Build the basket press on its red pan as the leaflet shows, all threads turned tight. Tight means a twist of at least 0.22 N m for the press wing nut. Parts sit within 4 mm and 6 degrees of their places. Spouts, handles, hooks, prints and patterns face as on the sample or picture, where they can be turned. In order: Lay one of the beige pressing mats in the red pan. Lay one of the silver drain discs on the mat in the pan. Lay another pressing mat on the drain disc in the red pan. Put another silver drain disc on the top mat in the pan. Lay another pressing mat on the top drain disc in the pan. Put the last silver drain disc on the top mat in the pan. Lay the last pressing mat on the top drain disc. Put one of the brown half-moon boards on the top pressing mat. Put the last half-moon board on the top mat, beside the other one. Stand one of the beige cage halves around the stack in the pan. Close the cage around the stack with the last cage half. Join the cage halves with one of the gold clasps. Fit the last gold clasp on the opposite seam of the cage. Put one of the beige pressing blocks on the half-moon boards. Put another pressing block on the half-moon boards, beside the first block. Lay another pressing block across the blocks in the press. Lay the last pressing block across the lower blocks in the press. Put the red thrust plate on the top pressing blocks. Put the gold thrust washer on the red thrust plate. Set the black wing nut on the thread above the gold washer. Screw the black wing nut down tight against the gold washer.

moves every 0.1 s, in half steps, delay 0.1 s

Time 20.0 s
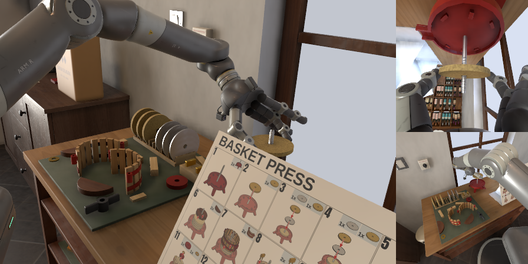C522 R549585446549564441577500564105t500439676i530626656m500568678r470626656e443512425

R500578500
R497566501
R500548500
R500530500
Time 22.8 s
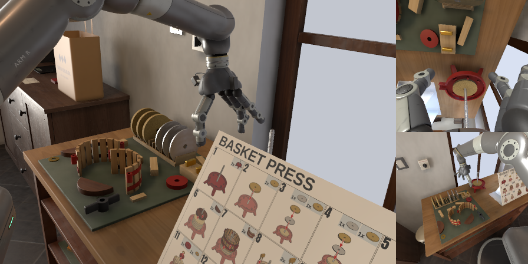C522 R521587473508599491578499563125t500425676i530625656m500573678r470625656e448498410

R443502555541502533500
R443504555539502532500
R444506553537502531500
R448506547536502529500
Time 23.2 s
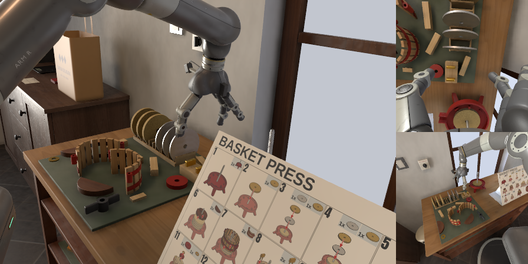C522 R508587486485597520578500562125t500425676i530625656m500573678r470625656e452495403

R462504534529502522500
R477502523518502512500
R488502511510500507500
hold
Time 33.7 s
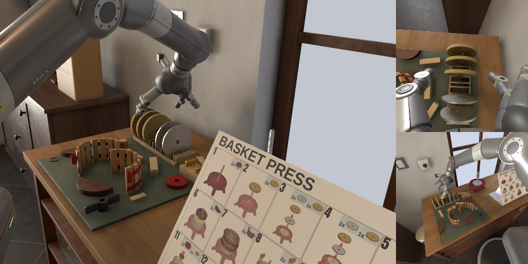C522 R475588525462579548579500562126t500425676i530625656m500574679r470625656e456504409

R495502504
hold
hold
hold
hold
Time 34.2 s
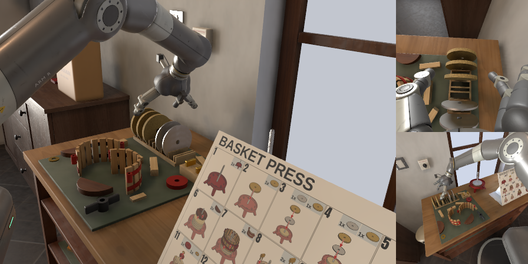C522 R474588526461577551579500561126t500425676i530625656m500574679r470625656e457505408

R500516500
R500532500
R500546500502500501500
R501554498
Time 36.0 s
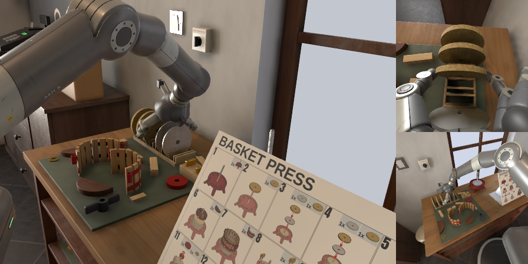C522 R474608526461576551579499561107t500431676i530626656m500561680r470626656e462513411

Rt500517500
Rt500522500
Rt500526500
Rt500527500
hold
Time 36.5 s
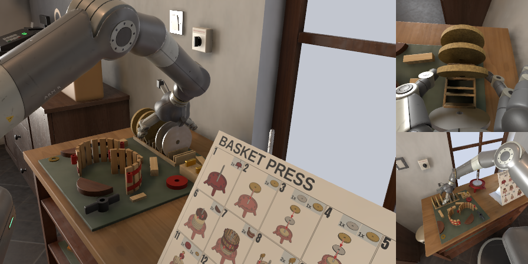C522 R474608526461576551579500561105t500436675i530626656m500565680r470626656e462513411

hold
hold
hold
R502480501
R502456501
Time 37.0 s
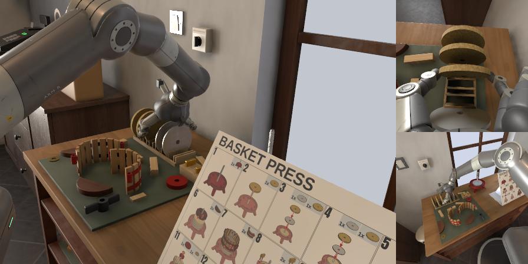C522 R474608526461576551579500561105t500440676i530626656m500569679r470626656e462513411

R502428497
R508410491497498498500
R522406479488498492500
R534412465482500488500
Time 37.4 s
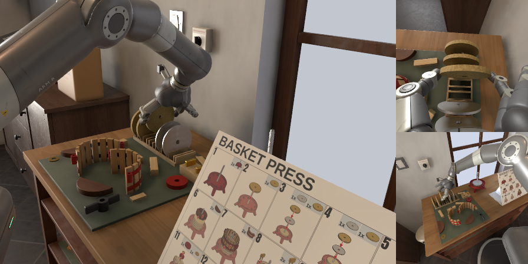C522 R475593526461577551579499561105t500442676i530626656m500570679r470626656e459506408

R546422451478500482500
R555434441473498479500
R562446438470498477500
R564456435467498475500
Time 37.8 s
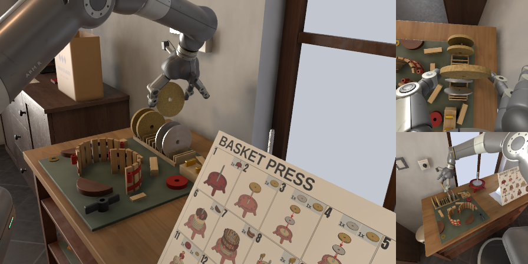C522 R485576515472588537579499562105t500442676i530626656m500570679r470626656e453499407

R567464432465498473500
R567468432465498473500
R568474430465500473500
R569480428465500473500
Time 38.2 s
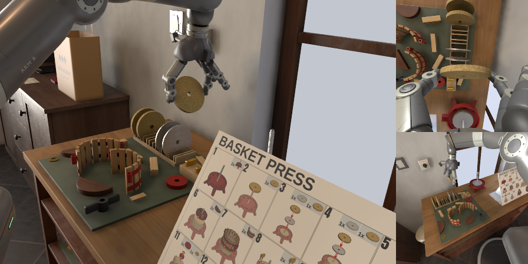C522 R500567500490598514578499563105t500442676i530626656m500570679r470626656e449499410

R570484427465498473500
R572486428463498472500
R570490430463498472500
R569494428463498472500
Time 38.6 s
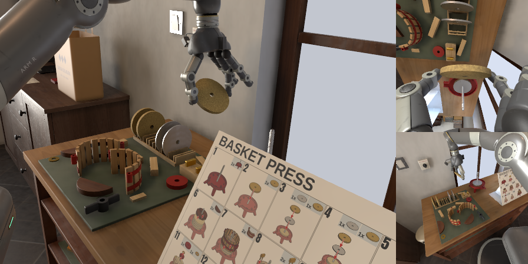C522 R516563483510599489578499563105t500442676i530626655m500570679r470626656e448502414

R571496425464498471500
R571500425464498471500
R571504425464500471500
R572510428463500472500
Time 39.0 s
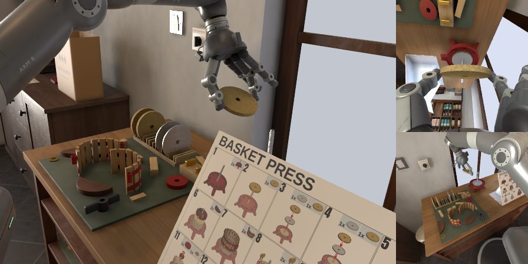C522 R532561467530589465577499564105t500442676i530626655m500570679r470626656e447504416

R568514430467498475500
R560520437471498475500
R543522455479498481500
R525524474486498488500
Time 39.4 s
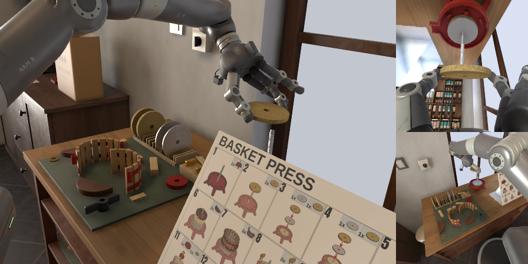C522 R547564451545571446577500564105t500442676i530626655m500570679r470626656e447506419

R511516488
R503504495497500498500
hold
hold
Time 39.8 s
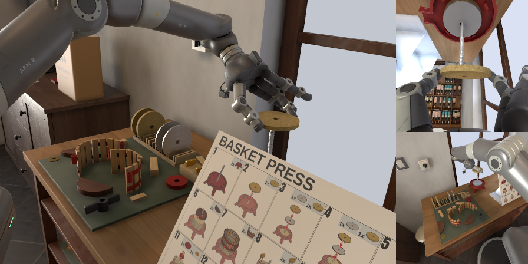C522 R551567448549564442577499564105t500442676i530626655m500570679r470626656e447507420

R495512494
R489522488
R490524490
R495526497
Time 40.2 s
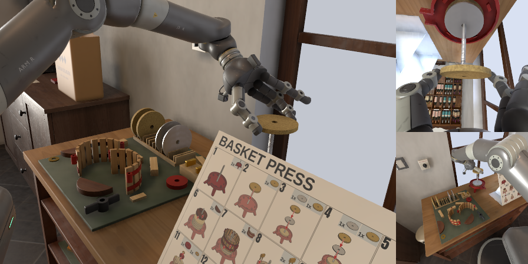C522 R549569446550564441577500564105t500442676i530626655m500571679r470626656e446506419

R498540499501500503500
R500554500
R500568500
R500578500
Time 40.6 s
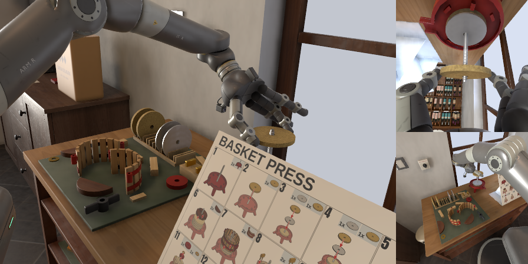C522 R549578446549565441577500564105t500442676i530626655m500571679r470626656e446508420

R500580500
R499576497
R499562497
R500546500
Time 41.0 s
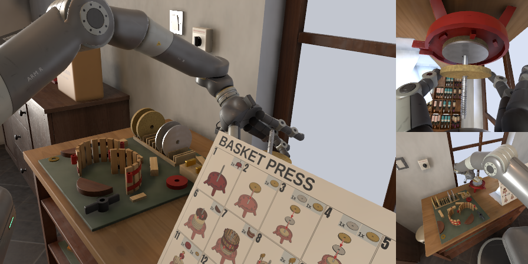C522 R549596446549565441577500564105t500442676i530626655m500571679r470626656e449514423

R499528502
R500518500
R500508500
hold
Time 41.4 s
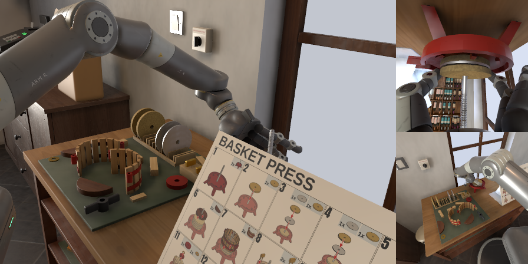C522 R549603446549565441577500564105t500442676i530626655m500571679r470626656e450517424

hold
R500502500t500497500m500487502
Rt500499500m500500501
Rt500499500m500502500
R498498499t500499500m500504500
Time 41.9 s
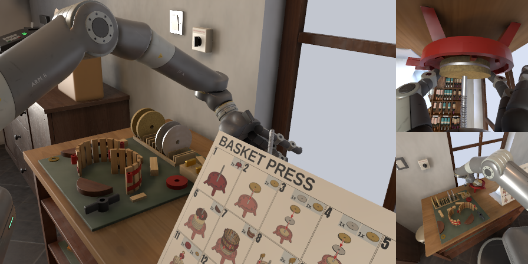C522 R549604446549565442577500564108t500439676i530626655m500570679r470626656e450517424

R498482499t500498501m500504500
R500460500t500490501m500505500
R494438505503500502500t500488500i500499501m500504499r500499501
R485428514508500506500t500489499m500500499
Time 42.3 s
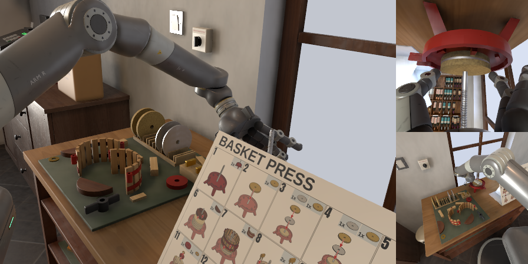C522 R549599446549565442576500564116t500436677i530626655m500576679r470626656e449515424

R463442535520500516500m500497499
R444464556531502526500t500496499i500499501r500499501
R436480565534502531500t500497500
R435488567538502533500t500498500
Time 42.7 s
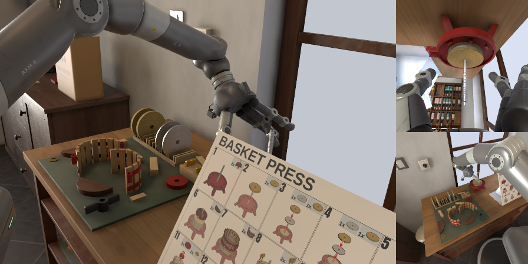C522 R541587454541578452577500564124t500427676i530625656m500574678r470625656e447506418

R435492567539502532500
R433496566539502532500
R433498566539502532500
R435500567541502533500
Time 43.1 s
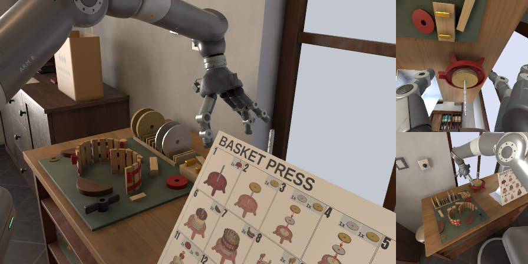C522 R525586469520595477577500564126t500425676i530625657m500574678r470625657e449501412

R435502567541502533500
R433504566541502533500
R433506566539502532500
R434506564539502532500
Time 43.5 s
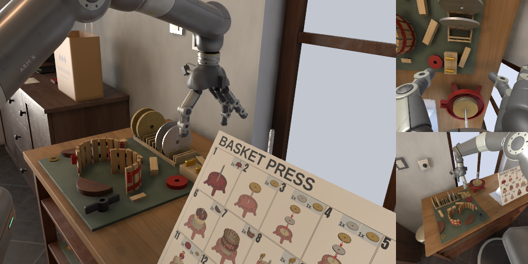C522 R510586485496600506578500563126t500425676i530625657m500574678r470625657e452497405

R438508562539502532500
R444508556534502528500
R459506542527502521500
R472504527518502512500
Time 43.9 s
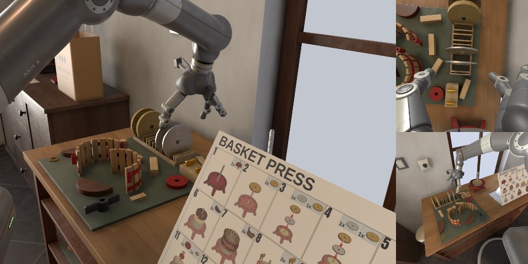C522 R496587499475591532578500562126t500425676i530625657m500574678r470625657e457497400

R488504511510502507500
hold
hold
R500500500
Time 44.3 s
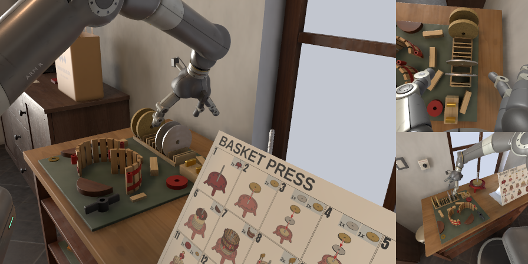C522 R492587503470587539579499562126t500425676i530625657m500574678r470625657e459498398

R500502500
R500516500
R500532500
R500546500
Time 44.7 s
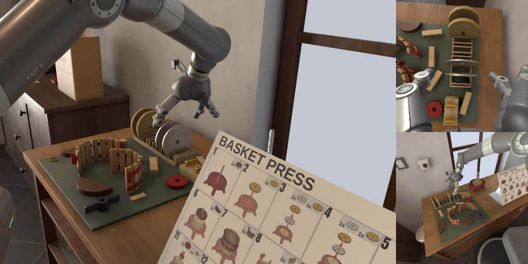C522 R492590503470587540579499561126t500425676i530625657m500574678r470625657e459498399

R500556500
R502558501
R502556501501502503500
R500542500
